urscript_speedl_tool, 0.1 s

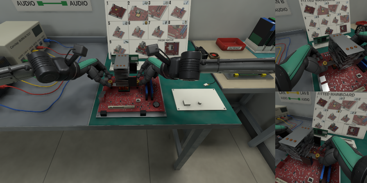R 8 341 402, -57 82 8, -1 -10 99, 10, tips 7 28 124, 15 64 125, 6 43 74, -10 41 66, -21 39 59. L -114 345 400, 57 82 7, 2 8 -100, 18, tips 19 -21 126, 15 -65 126, 6 -43 74, -10 -40 66, -21 -39 59. Base. Camera 403, 0 72 70, 100 0 0

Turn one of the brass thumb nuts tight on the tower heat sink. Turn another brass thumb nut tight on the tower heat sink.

speedl(in_tool([-0.038, -0.082, -0.034, 0.00, 0.00, 0.00]), a=5) # right
rq_move(230) # right
set_thumb([0.000, 0.000, 0.000]) # right
set_index([0.000, 0.000, 0.000]) # right
set_middle([0.000, 0.000, 0.000]) # right
set_ring([0.000, 0.000, 0.000]) # right
set_little([0.000, 0.000, 0.000]) # right
speedl(in_tool([0.058, 0.084, 0.030, 0.00, 0.00, 0.00]), a=5) # left
rq_move(231) # left
set_thumb([-0.017, -0.010, -0.006]) # left
set_index([0.000, 0.000, 0.000]) # left
set_middle([0.000, 0.000, 0.000]) # left
set_ring([0.000, 0.000, 0.000]) # left
set_little([0.000, 0.000, 0.000]) # left
set_base([0.002, 0.005, 0.02])
